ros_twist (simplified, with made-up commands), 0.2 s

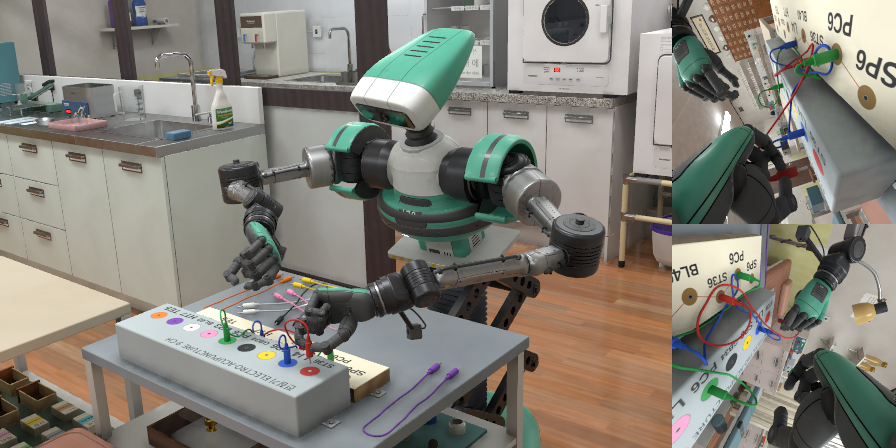R 708 12 177, 91 -2 -42, 2 100 -1, 11, tips 17 28 107, 17 66 108, 6 43 74, -10 40 66, -21 39 59. L 742 206 120, 92 -4 -40, 0 100 -8, 1, tips 18 -35 106, 19 -56 107, 7 -46 62, -10 -44 55, -22 -42 51. Base. Camera 1573 1043 676, -71 -64 -28, -66 75 -5

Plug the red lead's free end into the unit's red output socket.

right_twist: {linear: {x: 0.000, y: 0.000, z: 0.000}, angular: {x: 0.00, y: 0.00, z: 0.00}}
right_gripper: {position: 0.012}
right_thumb: {thumb_x: 0.000, thumb_y: 0.000, thumb_z: 0.000}
right_index: {index_x: 0.000, index_y: 0.000, index_z: 0.000}
right_middle: {middle_x: 0.000, middle_y: 0.000, middle_z: 0.000}
right_ring: {ring_x: 0.000, ring_y: 0.000, ring_z: 0.000}
right_little: {little_x: 0.000, little_y: 0.000, little_z: 0.000}
left_twist: {linear: {x: -0.001, y: -0.008, z: -0.026}, angular: {x: -0.02, y: -0.04, z: 0.00}}
left_gripper: {position: 0.000}
left_thumb: {thumb_x: 0.000, thumb_y: 0.000, thumb_z: 0.000}
left_index: {index_x: 0.000, index_y: 0.000, index_z: 0.000}
left_middle: {middle_x: 0.000, middle_y: 0.000, middle_z: 0.000}
left_ring: {ring_x: 0.000, ring_y: 0.000, ring_z: 0.000}
left_little: {little_x: 0.000, little_y: 0.000, little_z: 0.000}
cmd_vel: {linear: {x: 0.000, y: 0.000}, angular: {z: 0.00}}
